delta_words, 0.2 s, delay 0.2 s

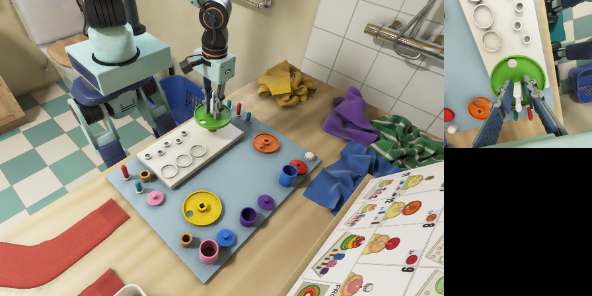R -3 524 637, 0 100 1, -72 -1 70, 24. Base. Camera 634, 3 74 68, 100 -4 0

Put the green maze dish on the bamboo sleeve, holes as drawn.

R down 32 near 1 tipaway 0 close 24 B500500500
